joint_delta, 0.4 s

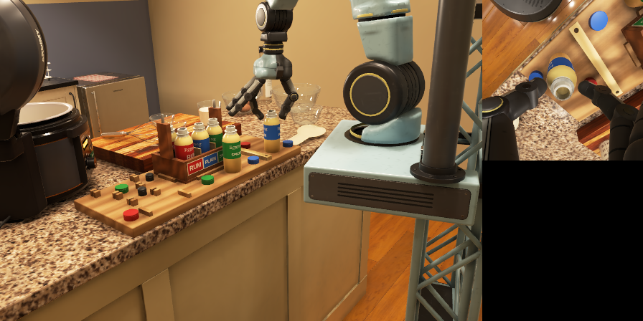R joints 19 6 -16 137 7 36 -70, 406 -223 150, 4 2 -100, 87 49 5, 44, tips 0 -35 176, 30 123 159, 0 33 178, -30 125 157. Torso joints 551. Camera -44 982 470, 40 -85 -34, -91 -41 -5

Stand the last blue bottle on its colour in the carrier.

R500501500501501498499488t500505500i500502498m500493500r500500500
